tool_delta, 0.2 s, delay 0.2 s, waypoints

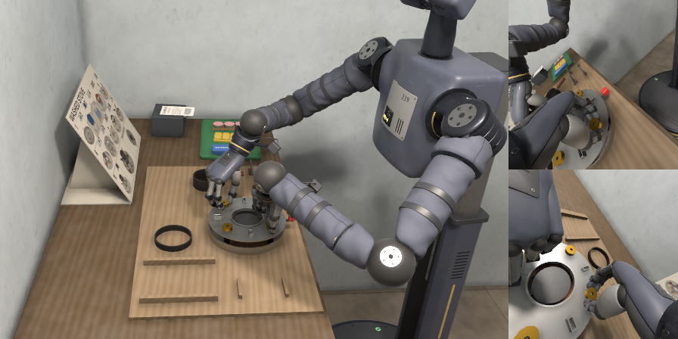R -35 804 1270, 1 100 0, -74 0 -67, 19, tips 15 30 124, 24 63 125, 6 65 125, -9 41 57, -21 41 52. L 88 804 1173, 0 100 0, -5 0 -100, 19, tips 16 -30 124, 24 -63 125, 6 -65 125, -10 -41 57, -22 -41 52. Base. Camera 1732, 3 48 87, 100 -5 0

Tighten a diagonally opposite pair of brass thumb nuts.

R497500500501499409510t499494500i500506500m500505500r500500501l501499500 L500500500500500423510t499506500i500494500m500495500r500500501l500500501 B500500500
